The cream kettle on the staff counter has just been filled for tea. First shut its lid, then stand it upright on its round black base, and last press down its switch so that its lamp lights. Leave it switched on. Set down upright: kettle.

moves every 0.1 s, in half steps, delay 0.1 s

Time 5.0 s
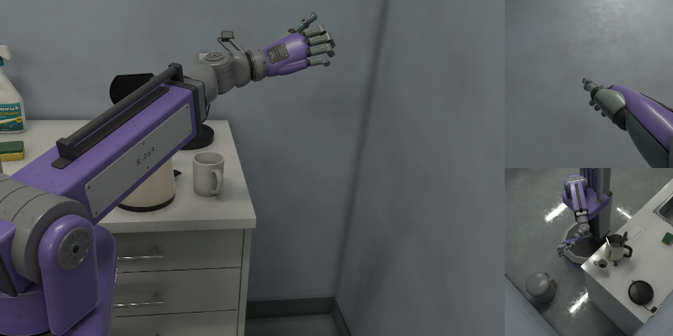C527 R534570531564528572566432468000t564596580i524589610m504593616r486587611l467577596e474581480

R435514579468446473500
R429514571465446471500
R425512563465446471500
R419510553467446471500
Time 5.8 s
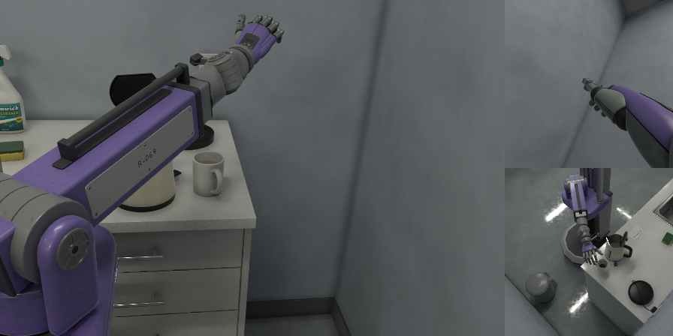C527 R503577559521549584529414543000t564596580i524589610m504593616r486587611l467577596e476581482

R398510518467446471500
R394508508469446471500
R390508502469446471500
R386508494469446471500
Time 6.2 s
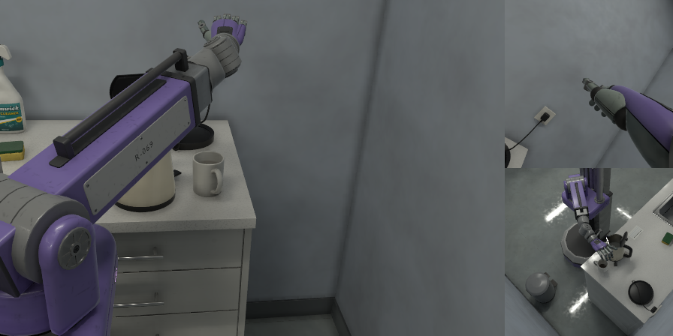C527 R483580563504564576493424565000t564596580i524589610m504593616r486587611l467577596e475574485

R386510488469446471500
R382510482469444471500
R380508478470444473500
R388508474472448474500
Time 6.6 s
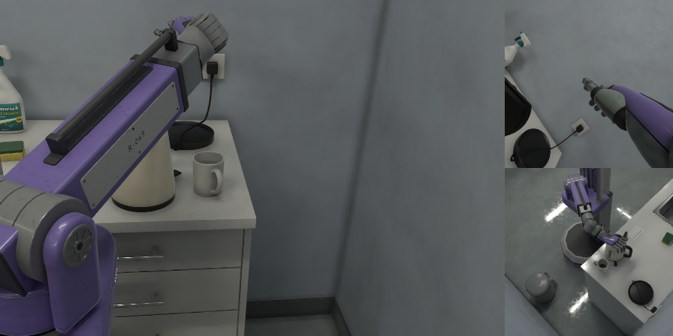C527 R459583561495579561454444569000t564596580i524589610m504593616r486587611l467577596e469565490

R400506474476454478500
R422504477482464484500
R446502483486474490500
R472498488492484494500
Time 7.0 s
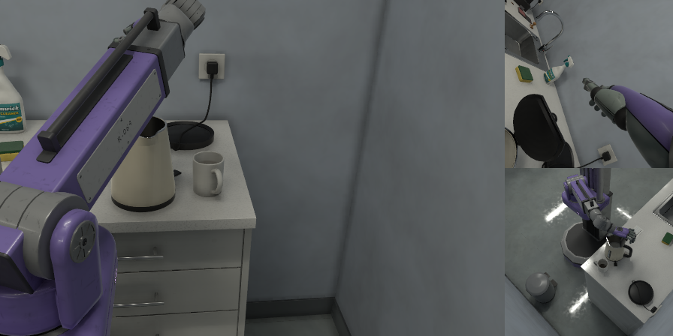C527 R439585556492589545427464558000t564596580i524589610m504593616r486587611l467577596e460558497

R490498494
hold
hold
hold
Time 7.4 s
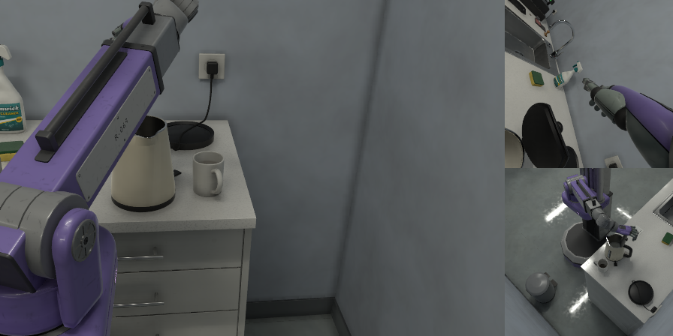C527 R435585555491591541422468554000t564596580i524589610m504593616r486587611l467577596e458557499

hold
R502496496
hold
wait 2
R500522496
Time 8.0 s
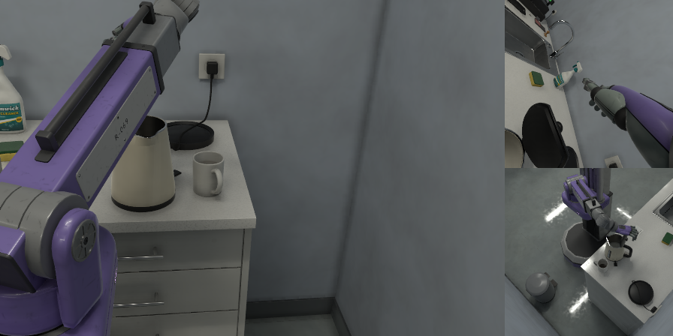C527 R436585555491591541422468554000t564596580i524589610m504593616r486587611l467577596e458556499

R498544494498500502500
R500558488
R504552482498500502500
R511538470498500502500
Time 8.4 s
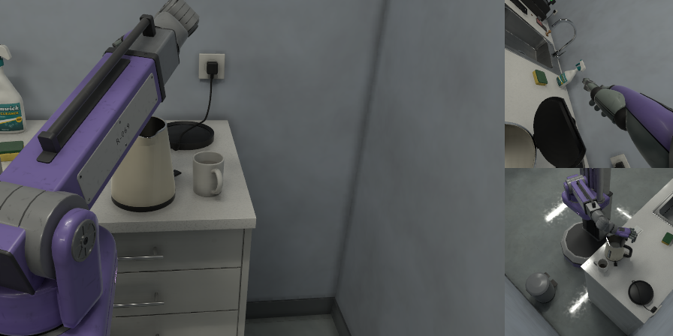C527 R435594554490591540423468554000t564596580i524589610m504593616r486587611l467577596e458562498

R515522460
R519510454498498502500
R519504454
R521502456498500502500
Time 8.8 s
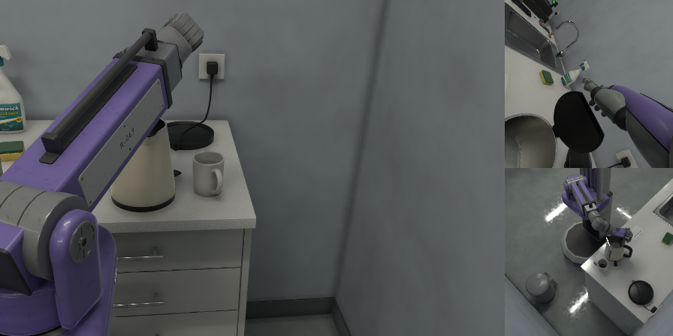C527 R438598546489591539423467554000t564596580i524589610m504593616r486587611l467577596e460568492

R519504456498500502500
R521504456496500504500
R521504456496498504500
R519506458
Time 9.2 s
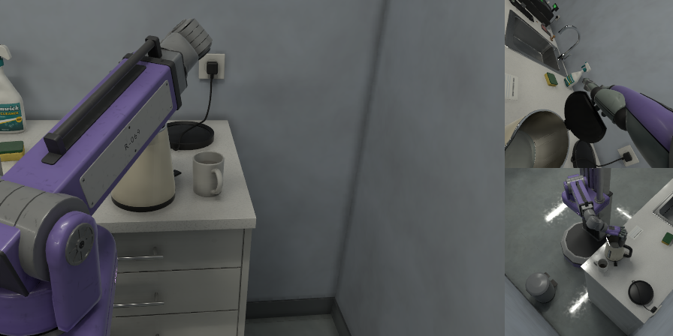C527 R442599538487591538423466555000t564596580i524589610m504593616r486587611l467577596e463569484

R517508462496498502500
R512504474
hold
hold
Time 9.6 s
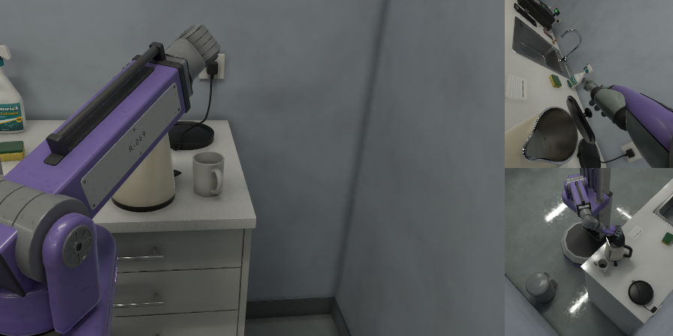C527 R445600532485592536423466554000t564596580i524589610m504593616r486587611l467577596e466570479

hold
hold
R498504506494500508500
R494510518486500516500
R493516532478502524500
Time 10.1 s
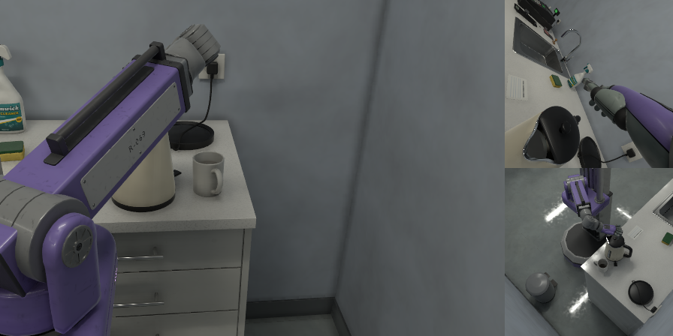C527 R445600532484592535424466555000t564596580i524589610m504593616r486587611l467577596e467570480

R489522542471502533500
R485526548465502539500
R483530550461502541500
R483532550457504541500
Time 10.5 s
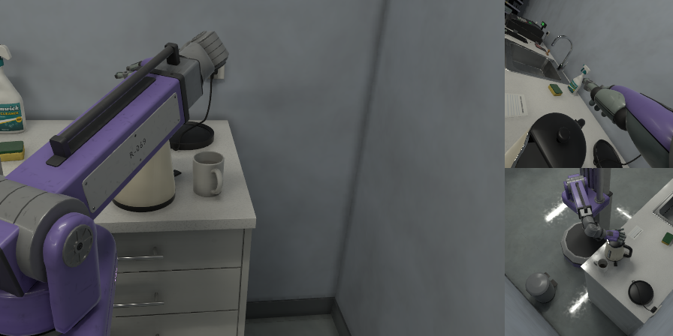C527 R442605539465592518432462563000t564596580i524589610m504593616r486587611l467577596e471575493

R483534550457504541500
R483534548455502541500
R481534544455502539500
R481536540453500537500
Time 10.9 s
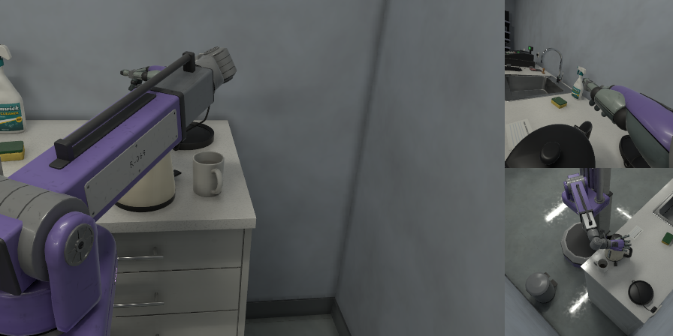C527 R437612550438578489445467576000t564596580i524589610m504593616r486587611l467577596e476588515

R479538538453500537500
R481538538453498535500
R479538536453498533500
R477538532451496533500
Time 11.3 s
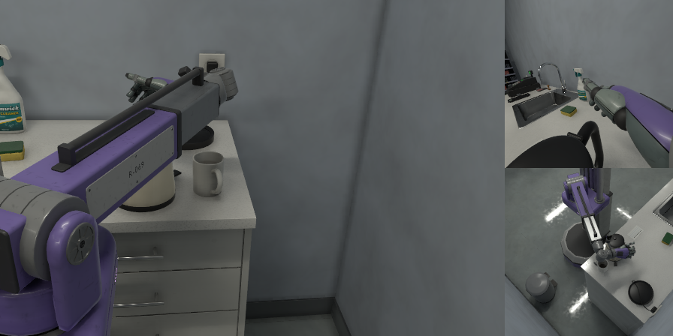C527 R432618556423556469450478584000t564596580i524589610m504593616r486587611l467577596e478599526

R476540528451494531500
R478538524454494529500
R480532520460494523500
R484524514468496519500
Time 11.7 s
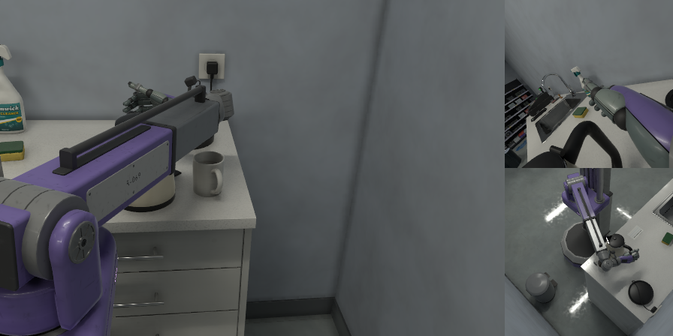C527 R428625562416525452450496586000t564596580i524589610m504593616r486587611l467577596e477614538

R488516508478496512500
R494508502488498506500
hold
hold
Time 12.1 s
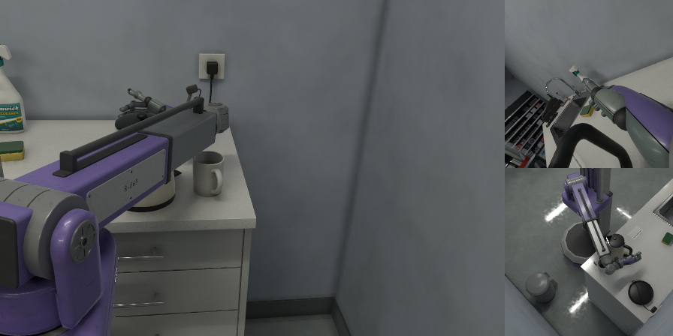C527 R425628564416508447447506585000t564596580i524589610m504593616r486587611l467577596e475622543

R494504484
R485510470
R479510458
R479508458
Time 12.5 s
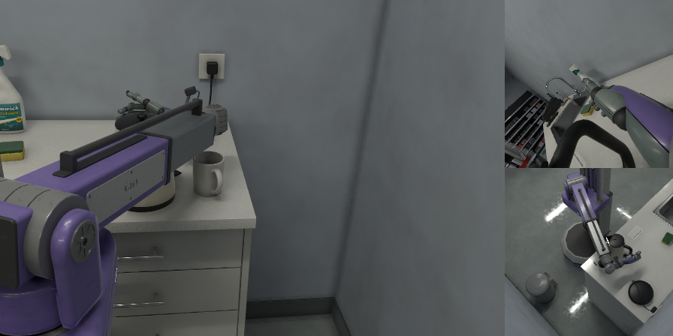C527 R424629562416508447447506585000t564596580i524589610m504593616r486587611l467577596e474623541

R481506460
R483504464
R490502476
R496500490500500500500
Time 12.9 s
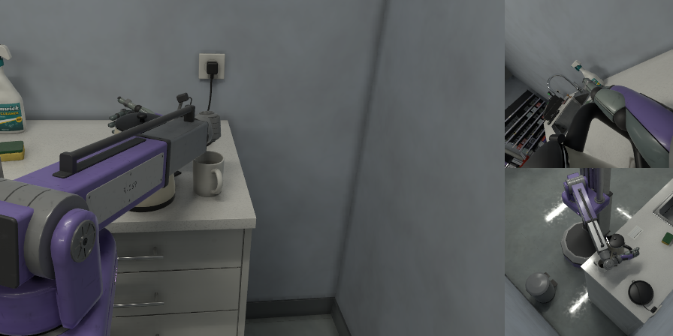C527 R420631554416508447447506585000t564596580i524589610m504593616r486587611l467577596e470624533

hold
hold
hold
Ri499489498m500488498r501488498l501491499
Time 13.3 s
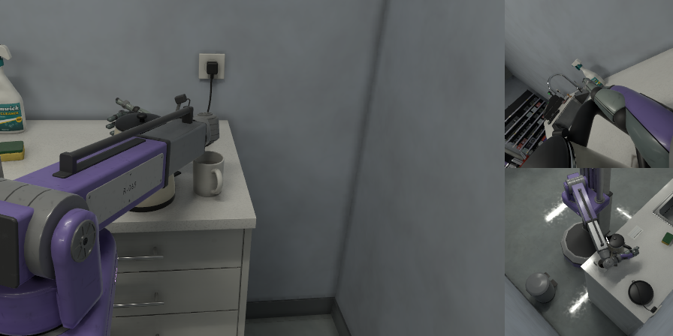C527 R419631553416508447447506585000t564596580i524589610m504593616r486587611l467577596e470624532

Ri499484497m500483497r501484497l502487497
Ri499485497m500483496r501484497l502488497
Ri499486495m500484495r501485495l500501500
Ri499487494m500485493r501486493
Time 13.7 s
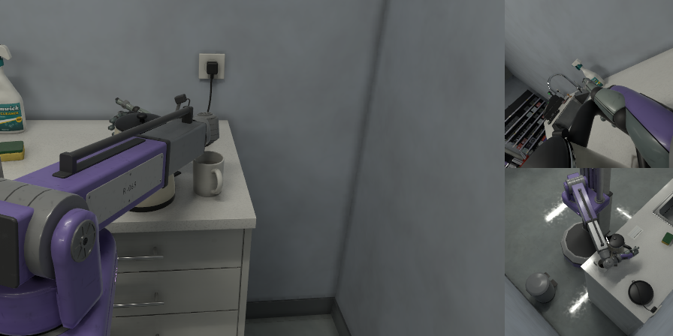C527 R419631553416508447447506585000t564596580i523574607m504576612r487571608l469566594e470624532

Ri499487493m500486492r501487493
Ri500488492m501487491r501488492
Ri500489492m501488490r500488491
Ri500488490m500487489r500488490
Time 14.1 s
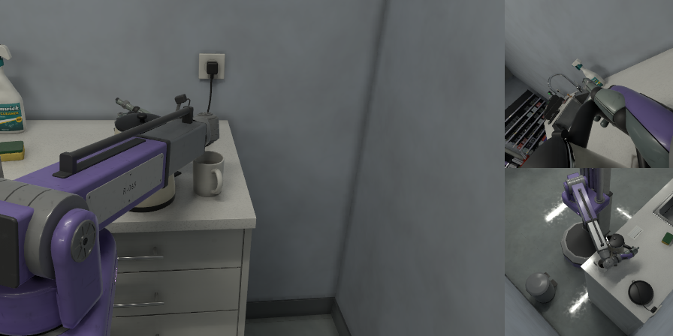C527 R419631553416508447447506585000t564596580i522558598m505558603r489554599l468571595e470624532

Ri499488489m499487488r500488488
Ri500488488m500487486r500502501
Rm500492492r500501500l500497499
Ri500501500m501500500r500500499
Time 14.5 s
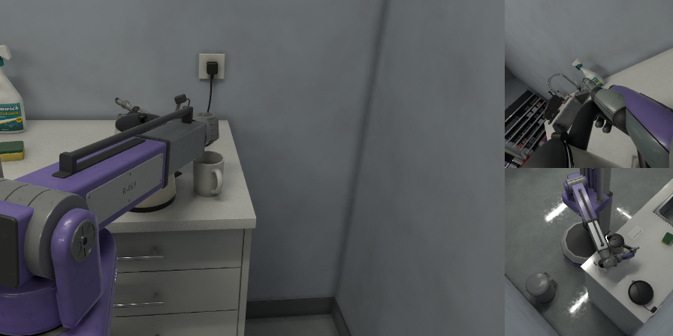C527 R419631553416508447447506585000t564596580i521545587m505544590r489545591l468571595e470624532

Ri500500499m500500499r500499499l501496499
Rr500499498l501496499
Rr500498497l501496499
Ri500499497m500499497l501496499
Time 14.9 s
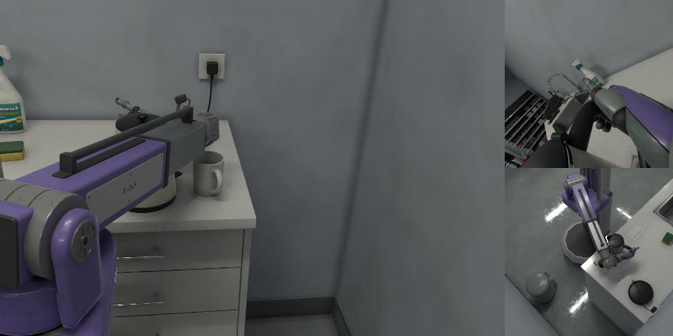C527 R419631553416508447447506585000t564596579i521543585m505542587r489547592l469566594e470624532

R500498496m500499497r500498497l501496498
R494498504i500498496m500498496r500498497
R484498516m500498496r500498497l500498499
R473498530i500498496m500499496r500498497l500498499
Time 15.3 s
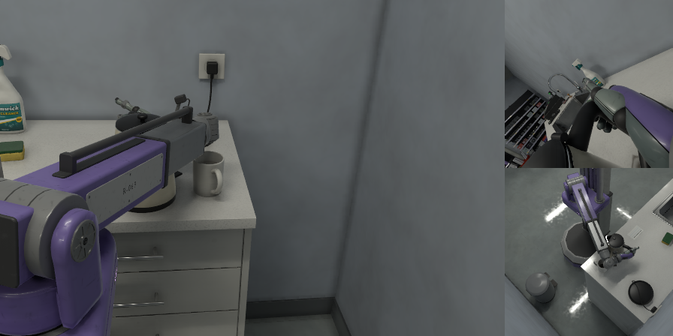C527 R419631553416508446447506584000t564596579i521542584m505541585r489545589l470562592e469624532

R467498539m500499496r500498497
R463498543t496502499r500499498
R461498545t495502499i500499498
R463498545t495502499m500499498r500499499l500499500
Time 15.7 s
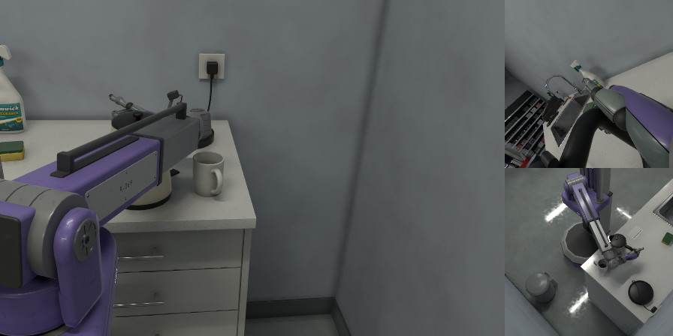C527 R413631561416508447447506585000t564596579i521541580m505539580r489543585l470560591e464624539

R463498545t494502499i500500499m500501500r500500499l500498499
R463498543t495502499
R463498543i500499498m500499498r500499499
R465498545t498501500i500500499m500501500r500500499l500498499
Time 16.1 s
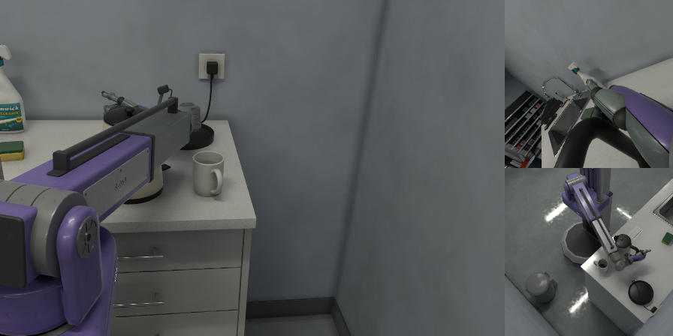C527 R406631570416508446447506584000t557599578i521540579m505539580r489542584l470558591e458624548

R471498547m500500499l500498499
R483498538i500500499m500500499r500499499l500497499
R494498520t499500500m500500499r500499498l500497498
Ri500500498m500500498l501497498
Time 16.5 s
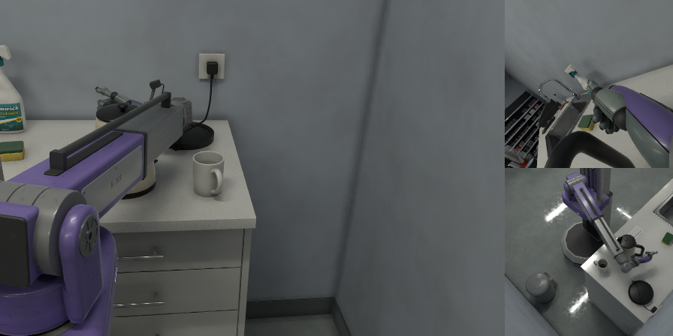C527 R400631579416508446447506584000t555600578i522540577m505539579r489542583l470556590e453625558

Ri500500498m500500498r500499498l501497498
R500498498i500500498r500499498l501498498
Ri500499496m500499496r500499497
Rm500499496r500499497l500498499
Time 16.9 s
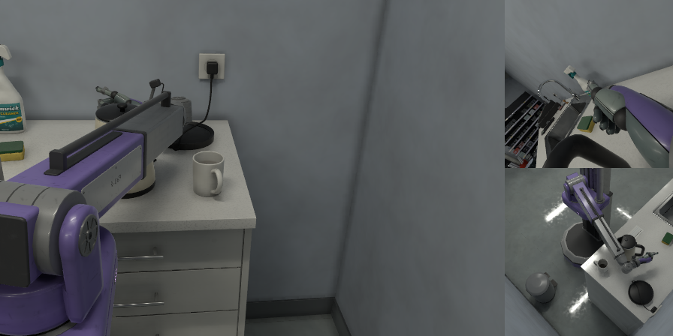C527 R400631580416508447447506585000t554600578i521540576m505539578r489541581l471553587e453625558

Ri500500498m500500498r500500499l500499500
R502498494500498500500t504499501i500509515m500509516r500509514l499506504
R504498490t507498501i501526529m500529533r499529528l498516508
R504498486500496500500t508497501i502548532m500553536r498543529l497518508
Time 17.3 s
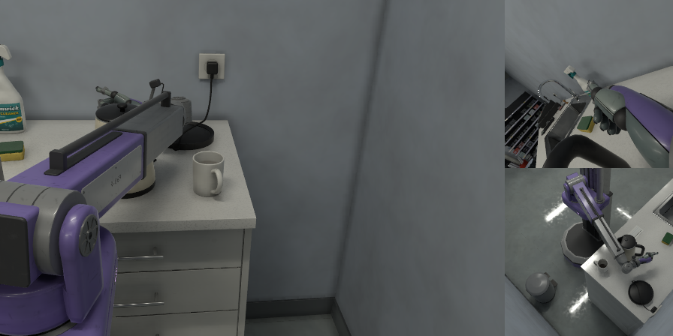C527 R400631579416508446447506584000t556599578i521542582m505541585r488544586l471554589e453625557

R506498482500496500500t507497501i502541521r498536518l497518506
R506498478500494500500m500529508
R508500474500494500500i500510501m500510501r499509501l499507501
R506500472500492500500
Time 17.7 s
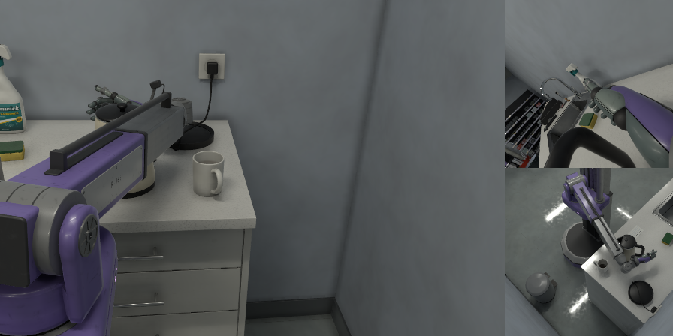C527 R400631576417508444445506583000t564596579i523585610m505590615r487583610l468574596e454625556

R506500472500492500500
R503498470500492500500
R501498470500492500500
R499498470500492500500
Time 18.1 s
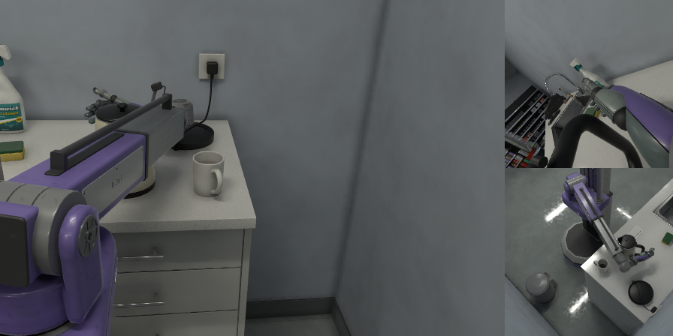C527 R402631571420508440441507580000t564596580i523589610m505592616r486587610l467576596e455625553

R498500472500492500500
R498500476502494500500
R500498480502494500500
R500498484500496500500
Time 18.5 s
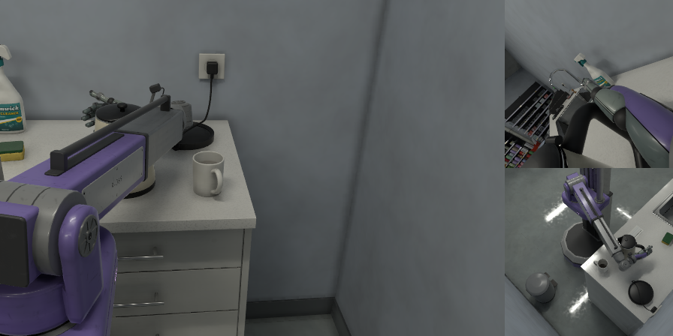C527 R401632566423508437437506577000t564596580i523589609m505592616r486587610l467576596e454625551

R500498490
hold
hold
Ri500492499m500491499r501492499l501494499
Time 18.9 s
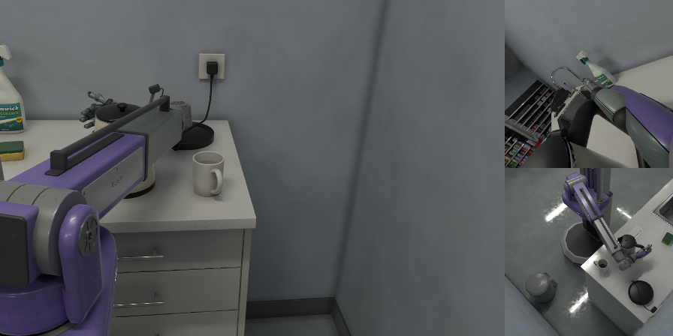C527 R401632564424508435435507576000t564596579i523589609m505592616r486587610l467576596e454625550

Ri499485497m500483497r501484497l502487497
Ri499485497m500483497r501484497
Ri499485496m500484495r501485495l502488496
Ri500486494m500485493r501486494l499502501
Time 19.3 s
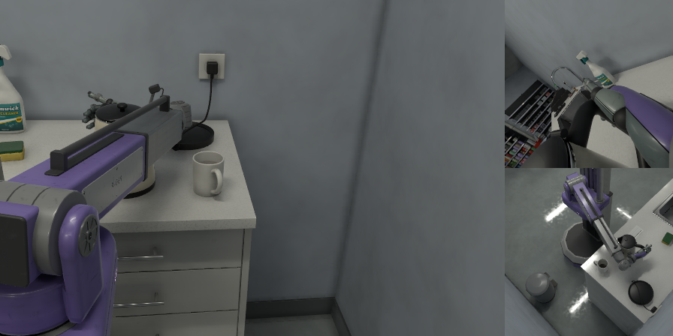C527 R401632564425508435435507576000t564596579i522576607m505578613r487573608l469567594e454625550

Ri500487494m500486492r501486493
Ri500488492m500487491r501487492
Ri499489492m500488490r500488491
Ri499488491m500487489r500488490
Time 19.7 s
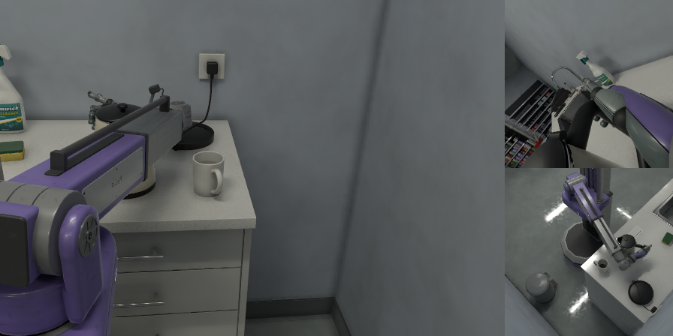C527 R401632564424508435435507576000t564596579i522560600m505560605r488556600l468568595e454625550

Ri500488489m500486488r501488488
Ri500488488m500486486r501498498
Ri500491489m500490489r500501501l501497499
Ri500501500m500501500r499500500
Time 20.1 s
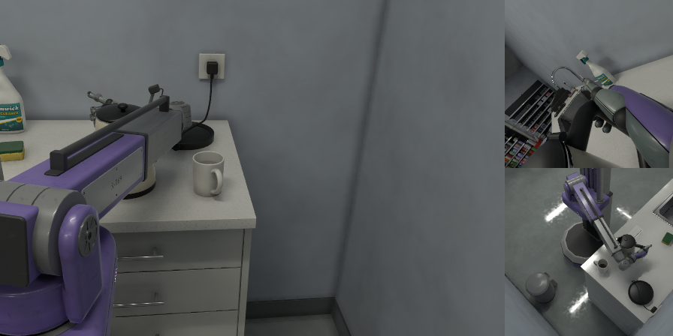C527 R401632564424508435435507576000t564596579i521545588m505544590r489545591l468569595e453625550

Ri500500499m500500499r500499499l501497499
Ri500500499m500500499r500499498l501496499
Ri500499498m500499498r500498498l501496499
Ri500499497m500499497r500498497l501496498
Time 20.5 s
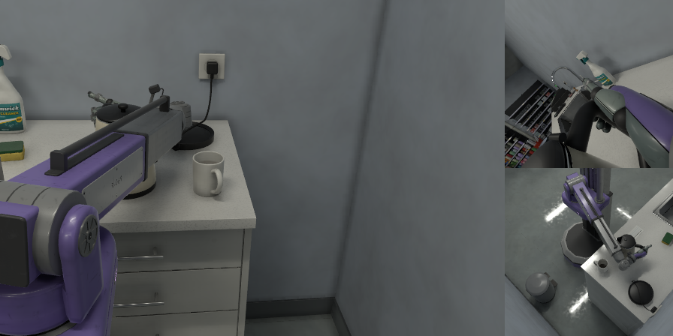C527 R401632564424508435435507576000t564596579i521543585m505541587r489546592l469565594e453625550

Rm500499497r500498497l500496498
Ri500498496m500498496r500498497l500497499
Rm500498496r500498497l500497499
Ri500498496m500498496r500498497
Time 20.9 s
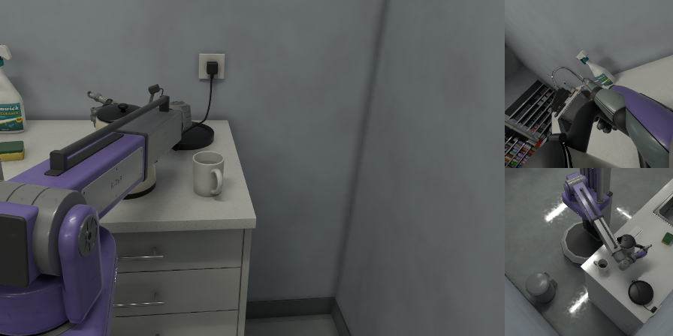C527 R401632564425508435435507576000t564596579i521542584m505540585r489544589l470560592e453625550

Rm500499496r500498497
R500498508i500498496m500499496r500498497l500498499
R498500522m500499496r500498497
R501500538502504500500m500499496r500498497
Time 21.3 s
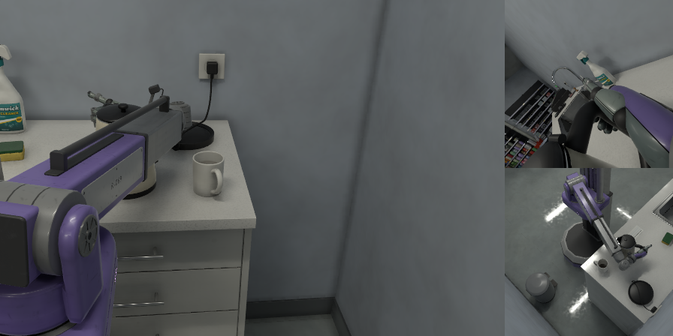C527 R401631564425508435435506576000t565596579i521541582m505539583r489543587l470558592e453625551

R507500550502508500500i500499496m500499496r500498497l501498499
R515500554500510498500i500499496m500499496r500498497
R521500554500510498500m500499496r500498497
R527498552500512500500i500499496m500499496r500499497l500498499
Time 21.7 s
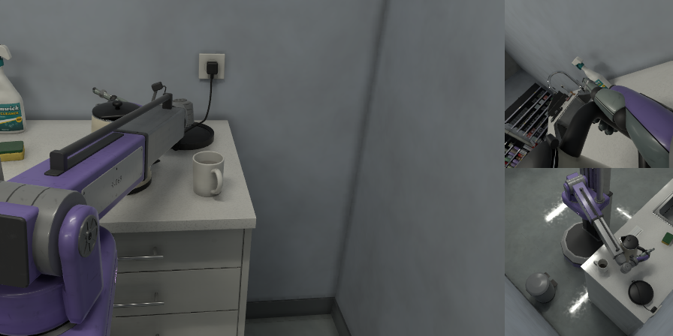C527 R402632573422508438438506579000t565596579i521540580m505538580r489540584l471556590e455625557

R531498549500512500500m500499496r500499497
R537498543500512500500i500499496m500499496r500499497
R541498539500512500500m500499496r500499497l500498499
R548498527500512500500i500499496m500499496r500499497
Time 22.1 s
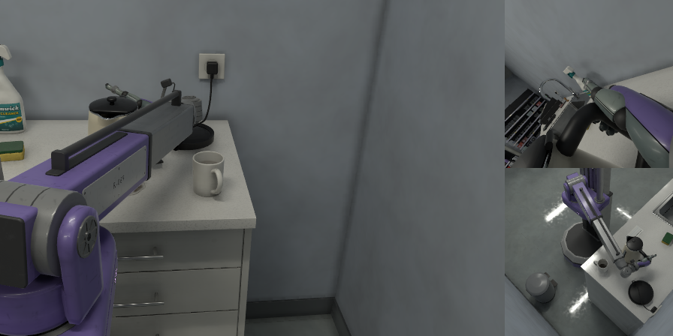C527 R408632584417509445446506584000t565596579i521539578m505537578r489539580l471554589e462625564

R554498515500510500500m500499496r500499497
R560498503500510500500i500499496m500499496r500499497l500498499
R562498499500510500500m500499496r500499497
R560498493500508500500m500499496r500499497
